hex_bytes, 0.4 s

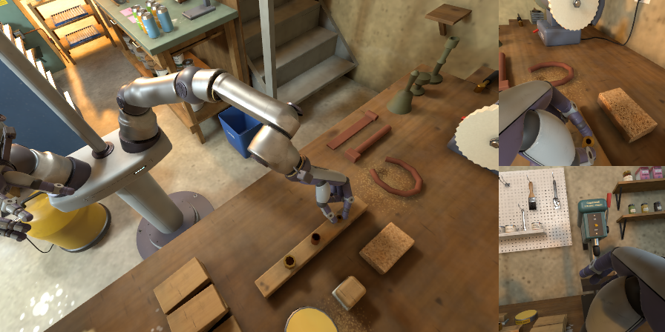R -471 392 225, 85 50 -19, 13 -54 -83, 106, tips 16 -12 136, 28 115 137, 6 116 138, -18 116 134. L 148 564 244, 20 78 -59, -89 -12 -45, 0, tips 17 -37 136, 24 -64 138, 5 -33 85, -11 -28 76. Camera 611, -10 80 59, 99 12 0

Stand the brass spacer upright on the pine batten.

8008008008008008000008008008008008008008008008008008008007ED7FD8177F97E77F8FFF7F384080C8017C3810800800801800800800
